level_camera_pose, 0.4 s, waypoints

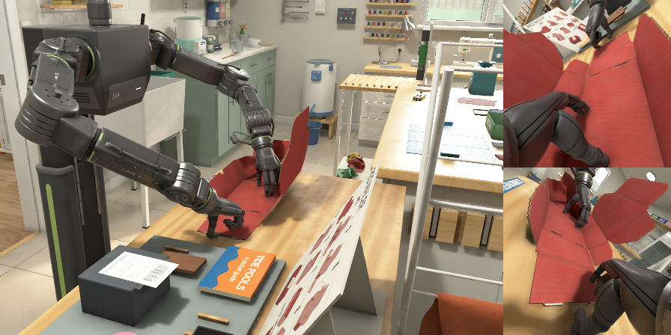R -50 529 988, 11 99 8, 80 -14 58, 30, tips 13 10 91, 13 69 91, 5 37 62, -8 33 56, -18 33 50. L 45 521 1254, 1 100 -1, -33 1 95, 70, tips 13 3 105, 20 -80 105, 5 -79 104, -8 -34 55, -18 -33 50. Base. Camera 535, 1 34 94, 100 -2 0
R488632497511599508580486558030t500500500i500500500m500500500r500500500l500500500 L511630563501600499467501595070t500500500i500500500m500500500r500500500l500500500 B500500500

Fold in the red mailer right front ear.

R488634497511599508580486558030i500499501m500500501l500499500 L511634564500600500467500595070t499497500m500494502r500500499
